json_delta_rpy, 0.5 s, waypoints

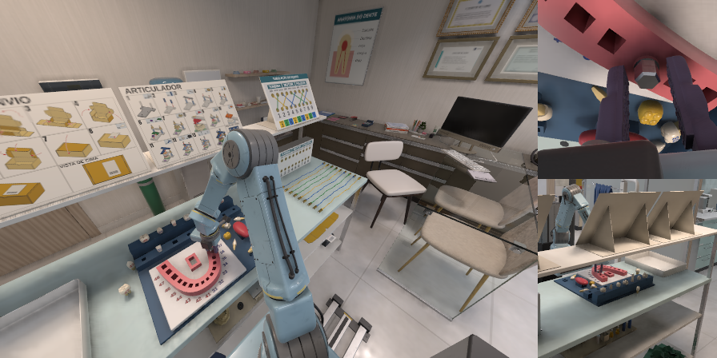R 467 -15 71, 0 0 -100, 85 52 0, 27. Base. Camera 5 124 696, 61 -57 -56, -68 -73 0

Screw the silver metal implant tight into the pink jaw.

{"arm": {"position": {"x": 2.2, "y": -2.2, "z": 0.1}, "rotation": {"roll": -0.1, "pitch": -0.1, "yaw": 14.2}}, "base": {"forward": 0.1, "left": 0.0, "turn_left": 0.0}}
